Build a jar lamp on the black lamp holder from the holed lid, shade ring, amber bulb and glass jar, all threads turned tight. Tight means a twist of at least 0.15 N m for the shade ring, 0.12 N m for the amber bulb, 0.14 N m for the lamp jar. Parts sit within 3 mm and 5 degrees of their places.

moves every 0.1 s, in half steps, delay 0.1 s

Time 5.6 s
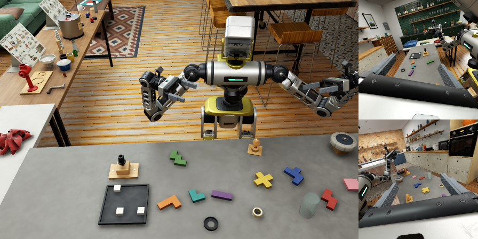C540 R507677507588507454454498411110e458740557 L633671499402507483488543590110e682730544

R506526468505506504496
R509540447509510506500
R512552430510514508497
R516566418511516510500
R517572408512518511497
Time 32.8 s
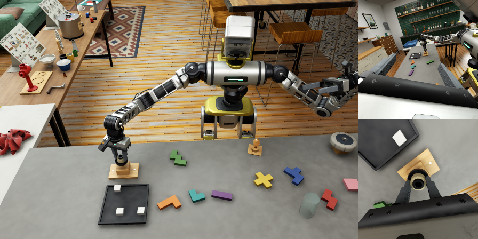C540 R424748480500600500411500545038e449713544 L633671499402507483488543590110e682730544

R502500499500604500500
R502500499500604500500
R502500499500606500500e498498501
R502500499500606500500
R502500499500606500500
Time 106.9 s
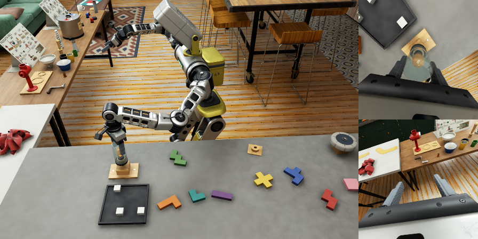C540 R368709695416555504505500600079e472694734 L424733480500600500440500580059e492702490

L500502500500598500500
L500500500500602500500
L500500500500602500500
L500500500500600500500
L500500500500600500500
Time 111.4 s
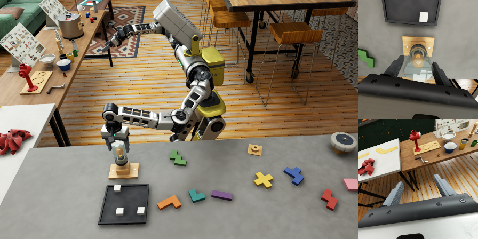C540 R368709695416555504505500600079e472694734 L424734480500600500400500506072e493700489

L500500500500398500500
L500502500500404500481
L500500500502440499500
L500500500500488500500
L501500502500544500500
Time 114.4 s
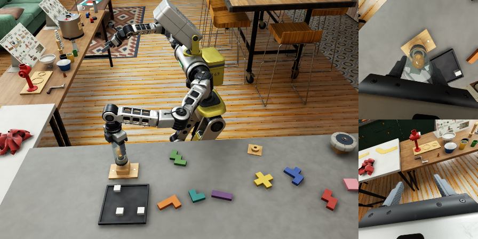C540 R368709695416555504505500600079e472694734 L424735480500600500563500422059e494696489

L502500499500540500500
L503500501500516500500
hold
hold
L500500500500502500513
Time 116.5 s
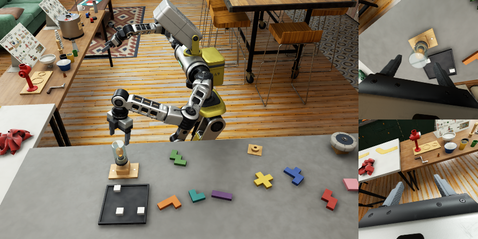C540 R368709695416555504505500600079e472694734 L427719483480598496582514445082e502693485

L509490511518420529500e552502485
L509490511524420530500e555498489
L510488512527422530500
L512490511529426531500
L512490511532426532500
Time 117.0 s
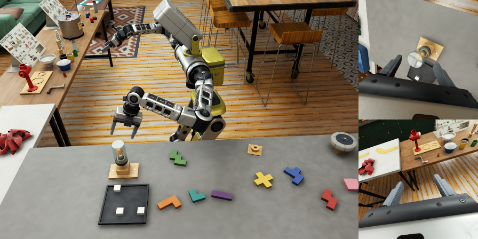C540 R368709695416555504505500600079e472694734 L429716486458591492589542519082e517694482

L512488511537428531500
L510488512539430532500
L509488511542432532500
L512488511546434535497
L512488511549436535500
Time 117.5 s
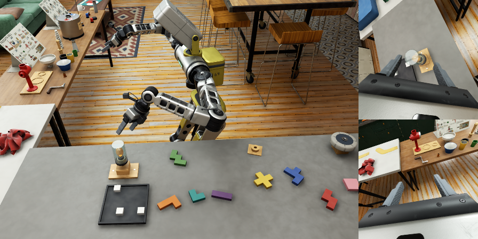C540 R368709695416555504505500600079e472694734 L432713489441580488546545576082e531694482

L512488511549440535500
L509490511547450532500
L508490509542458528500
L507494507532470520500
L505496504522482512500
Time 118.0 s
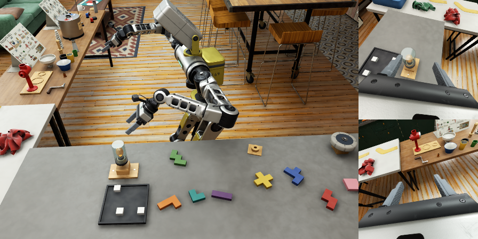C540 R368709695416555504505500600079e472694734 L435710492424564484486508599079e544691484

L503498501512492507500
hold
hold
hold
hold
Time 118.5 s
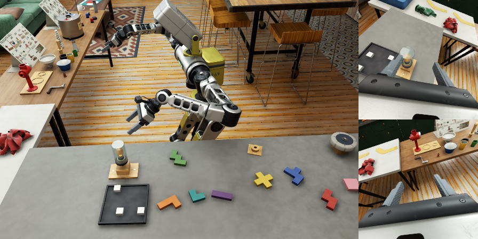C540 R368709695416555504505500600079e472694734 L436709492423561484480500598079e547690485

hold
hold
hold
hold
hold
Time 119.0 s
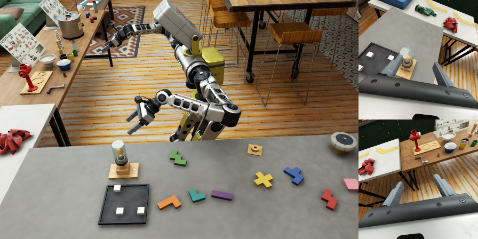C540 R368709695416555504505500600079e472694734 L436709492423561485480500598079e547690485

done
